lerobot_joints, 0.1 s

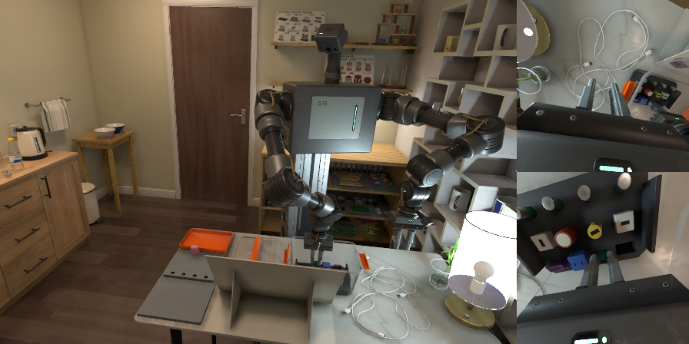R joints 59 5 -125 100 -57 -35 20, 274 -77 58, -3 0 -100, -29 -96 1, 17. L joints 87 23 -118 112 -60 -17 -17, 448 158 233, 8 -5 -100, -23 -97 3, 26. Torso joints 922. Base. Camera 1248 -516 838, -92 18 -36, 18 98 3
{"right_j1.pos": 59.3, "right_j2.pos": 4.8, "right_j3.pos": -125.0, "right_j4.pos": 99.8, "right_j5.pos": -57.2, "right_j6.pos": -34.7, "right_j7.pos": 20.4, "right_grip.pos": 15, "left_j1.pos": 87.0, "left_j2.pos": 22.6, "left_j3.pos": -118.0, "left_j4.pos": 111.5, "left_j5.pos": -60.2, "left_j6.pos": -17.3, "left_j7.pos": -17.4, "left_grip.pos": 24, "t1.pos": 921.6, "forward.pos": 0.0, "left.pos": 0.0, "turn_left.pos": 0.0}

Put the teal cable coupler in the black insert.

{"right_j1.pos": 58.7, "right_j2.pos": 4.9, "right_j3.pos": -125.3, "right_j4.pos": 99.2, "right_j5.pos": -56.3, "right_j6.pos": -35.4, "right_j7.pos": 19.5, "right_grip.pos": 0, "left_j1.pos": 87.0, "left_j2.pos": 22.7, "left_j3.pos": -118.1, "left_j4.pos": 111.5, "left_j5.pos": -60.2, "left_j6.pos": -17.3, "left_j7.pos": -17.5, "left_grip.pos": 24, "t1.pos": 921.6, "forward.pos": 0.0, "left.pos": -0.1, "turn_left.pos": 0.0}
